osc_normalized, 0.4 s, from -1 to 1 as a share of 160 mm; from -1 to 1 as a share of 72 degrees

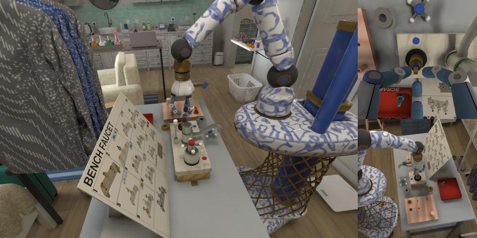R 470 89 142, 0 0 -100, 36 93 0, 21, tips 0 -20 145, 15 9 144, -16 9 143. Base. Camera 446 729 536, 6 -83 -56, -100 -4 -4

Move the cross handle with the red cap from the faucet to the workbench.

[-0.054, 0.382, 0.265, 0.000, 0.000, 0.000, 0.57, 0.000, -0.018, 0.008, 0.020, 0.011, 0.008, -0.018, 0.013, 0.006, 0.000, 0.000, 0.000]
